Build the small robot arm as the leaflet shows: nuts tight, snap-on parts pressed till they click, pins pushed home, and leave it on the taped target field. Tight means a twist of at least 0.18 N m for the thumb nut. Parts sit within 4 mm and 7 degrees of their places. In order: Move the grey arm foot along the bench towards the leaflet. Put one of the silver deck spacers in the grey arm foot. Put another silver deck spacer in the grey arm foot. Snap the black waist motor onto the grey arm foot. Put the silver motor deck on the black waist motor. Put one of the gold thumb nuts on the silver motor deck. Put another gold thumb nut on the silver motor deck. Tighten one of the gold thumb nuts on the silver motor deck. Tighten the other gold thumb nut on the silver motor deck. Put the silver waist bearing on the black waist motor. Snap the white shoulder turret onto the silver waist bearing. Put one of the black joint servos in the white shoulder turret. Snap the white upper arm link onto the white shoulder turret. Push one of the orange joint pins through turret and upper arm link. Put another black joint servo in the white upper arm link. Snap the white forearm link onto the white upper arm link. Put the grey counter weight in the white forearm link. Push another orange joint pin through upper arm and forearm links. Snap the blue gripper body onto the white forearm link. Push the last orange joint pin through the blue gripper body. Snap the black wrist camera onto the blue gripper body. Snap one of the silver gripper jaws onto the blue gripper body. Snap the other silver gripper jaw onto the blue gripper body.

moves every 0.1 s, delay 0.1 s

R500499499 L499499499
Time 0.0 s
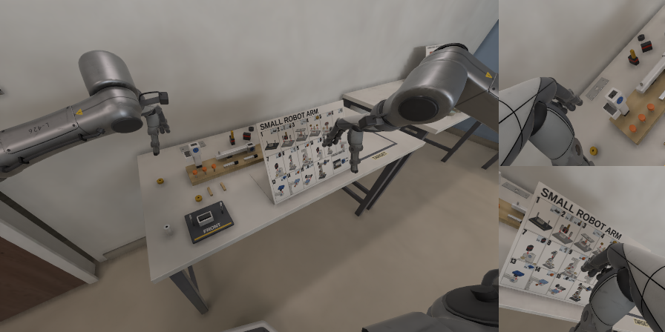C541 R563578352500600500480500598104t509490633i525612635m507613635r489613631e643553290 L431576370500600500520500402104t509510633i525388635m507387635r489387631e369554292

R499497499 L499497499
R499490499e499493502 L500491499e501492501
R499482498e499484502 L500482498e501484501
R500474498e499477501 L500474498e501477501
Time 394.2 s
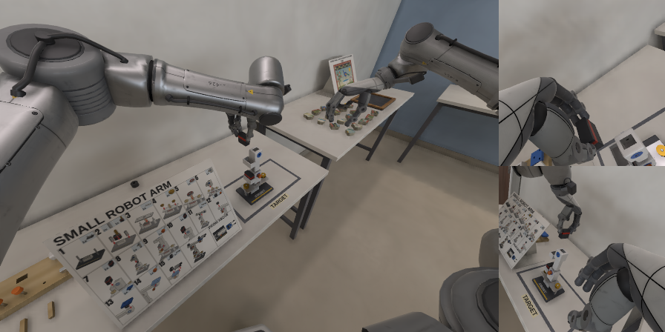C541 R576570390477596485407482531038t514523634i525578635m507577636r489543572e629537308 L495582384500600502566501425035t514475634i526424635m507424636r488453560e434518318

L503518499t501484496
L499511499501500500500t501484496
Lt501484496
Lt501484496
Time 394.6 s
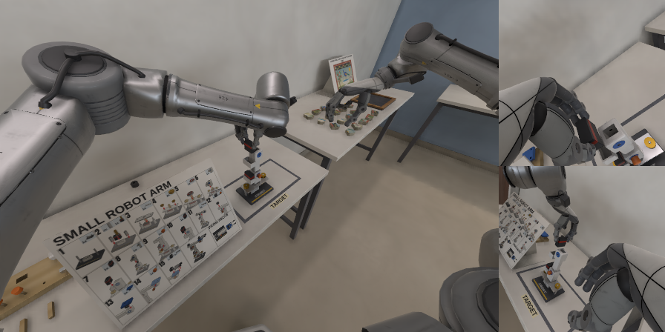C541 R575570390477596485407482531038t514523634i525578635m507577636r489543572e629537308 L499589384501600502565501424035t514475634i526424635m507424636r488453560e437523320

Lt501484497
Lt501484497
Lt501484497
L498499498t501484496
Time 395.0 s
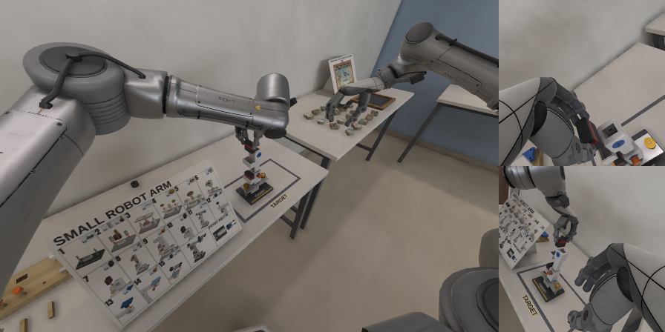C541 R576570390477596485407482531038t514523634i525578635m507577636r489543572e629537308 L499589384501600502565501424035t514475634i526424635m507424636r488453560e437523320

Lt501484496
L498498498t501484496
Lt501484496
Lt501484496
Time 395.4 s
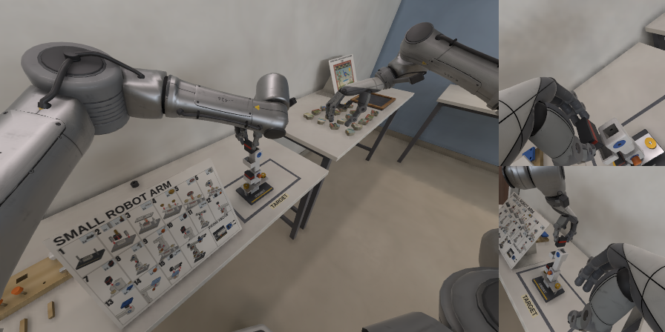C541 R576570390477596485407482531038t514523634i525578635m507577636r489543572e629537308 L499589384501600502565501424035t514475634i526424635m507424636r488453560e437523320

Lt501484496
L499501498t501484496
L500506496499499501500t501484497
L500509495t501484497
L500510497499500501500t501484497
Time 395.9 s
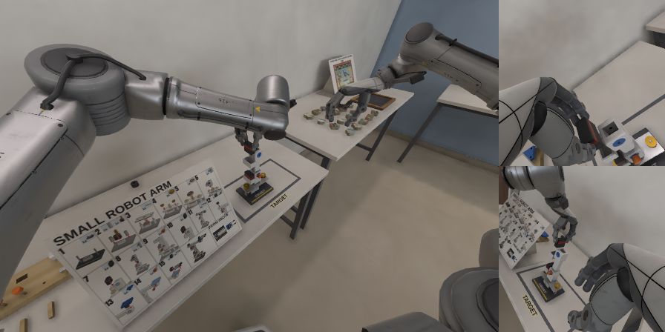C541 R576570390477596485407482531038t514523634i525578635m507577636r489543572e630537308 L499591383500600501565501424035t514475634i526424635m507424636r488453560e437523320

L499510498t502484496
L499510498t502484496
L499510498t502484496
L499509499t502484496
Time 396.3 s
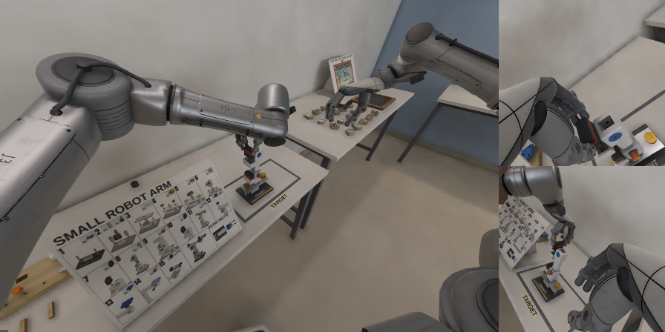C541 R576570390477596485407482531038t514523634i525578635m507577636r489543572e629537308 L499595382499600501565501424035t514475634i526424635m507424636r488453560e437526320

L499509499t502484496
L499507499t502484496
L499506498t502484497
L499505498t502484497
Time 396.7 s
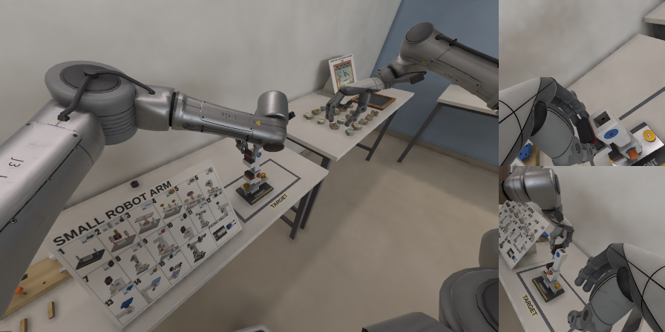C541 R576570390477596485407482531038t514523634i525578635m507577636r489543572e629537308 L499599383499600501565501424035t514475634i526424635m507424636r488453560e438529321

L499503499
L500501499
hold
hold
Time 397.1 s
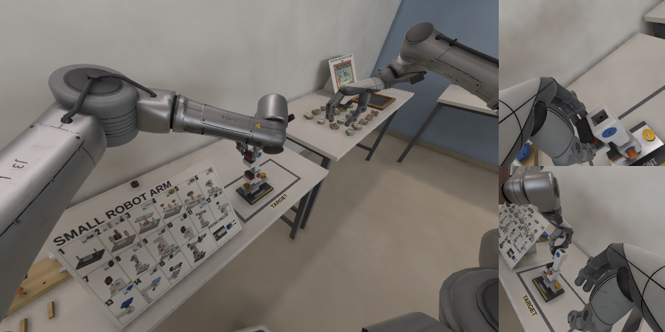C541 R576570390477596485407482531038t514523634i525578635m507577636r489543572e629537308 L499601383499600501565501424035t514475634i526424635m507424636r488453560e438530321

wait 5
L500503498
L500508498e505504501
L500509498
L499505498
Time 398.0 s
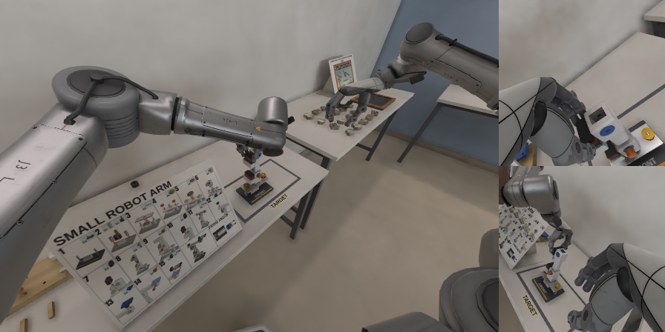C541 R576571390477596485407482531038t514523634i525578635m507577636r489543572e630537308 L499603383499600501565501424035t514475634i526423635m507424636r488453560e438531321

L499502498
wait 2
Lt501492499i499504500m500504499
Lt500501500i500501500m500501500
Li500499500m500499500
hold
Lt500501500i500499500m500499500
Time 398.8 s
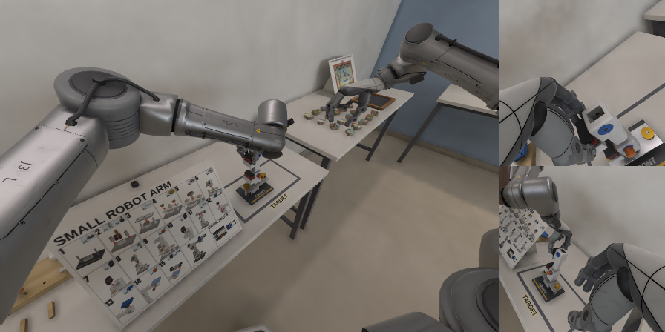C541 R576571391477596485407482531038t514523634i525578635m507577636r489543572e629537308 L499604383499600501565501424038t514476634i526422635m507423636r488453560e438531322

Li500499500m500499500
Lt499505500i500495500m500495500
Lt499505500i500493500m500494500r500502505
Li500495500m500496500r500501505
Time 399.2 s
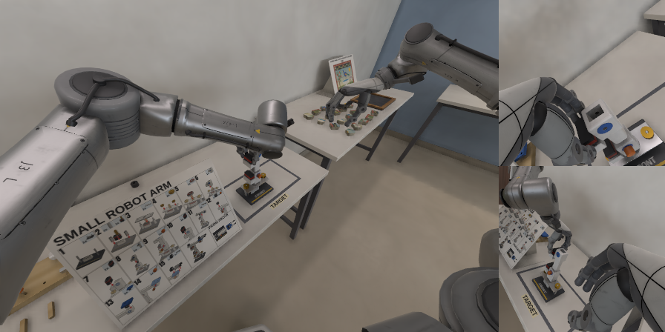C541 R576571390477596485407482531038t514523634i525578635m507577636r489543572e629537308 L499604382499600501565501424044t514479634i526419635m507419636r488453560e438531322

Li500499500r501501506
Li500502500r501501506
hold
L499492499r500502504
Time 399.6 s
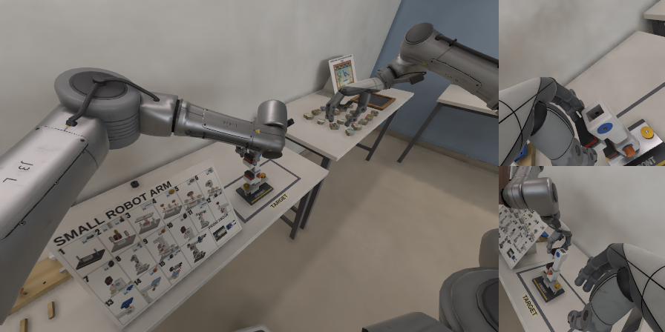C541 R576571390477596485407482531038t514523634i525578635m507577636r489543572e629537308 L499604382499600501565501424049t513482634i526416635m507416636r489455568e438531322

L499480499r500501502
L490470497t501496500i500503500m499505500
L475467495501500499500t501495500i500505500m499506500
L459469492t501494500i500505500m500506500e462480492
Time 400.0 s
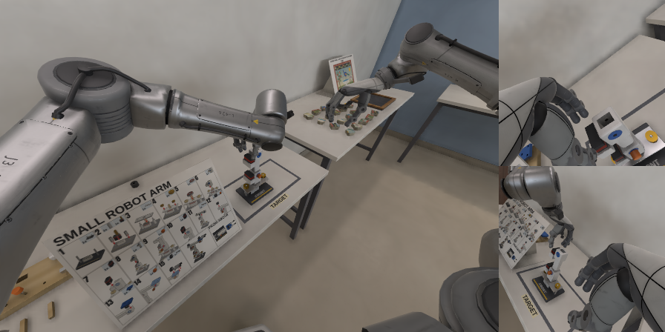C541 R575571390477596485407482531038t514523634i525578635m507577636r489543572e629537308 L496596382499600501565501424045t513480634i526419635m507419636r489457571e436528321

L449474491t500497499i500501500m500502499e454481488
L445477491500499499500t501492498i499503499m500504498r500500499e453484486
L445479491501499499500t500499500i500501500m500501500r500500501e451487483
L445480490t500495500i500503500m500503500r500500499e452488480
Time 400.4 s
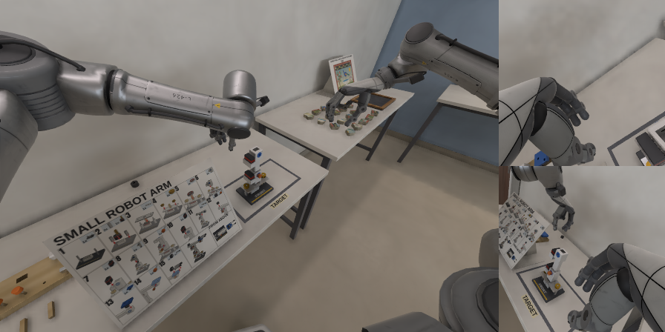C541 R576570390477596485407482531038t514523634i525578635m507577636r489543572e630537308 L477585379501600503566501424033t515473633i525423635m507424634r489457571e418519316

L444481490500500500500t500491498i500505499m500505499r500500497e453491478
L443482490500500499500t500502500i500500501m500499500r500500501e454492475
L443483490501500499500i500498501r500500501
L443484489i500497501r500500502
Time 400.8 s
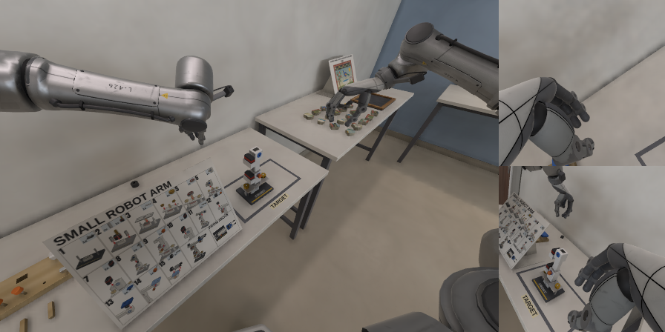C541 R576570391477596485407482531038t514523634i525578635m507577636r489543572e630537308 L454578376503600504565501424029t515470633i526425635m507426635r489457570e397514306

L443486487501499500500
L443488486501499499500e461498466
L443491485e462500464
L443494483501500499500e464502462
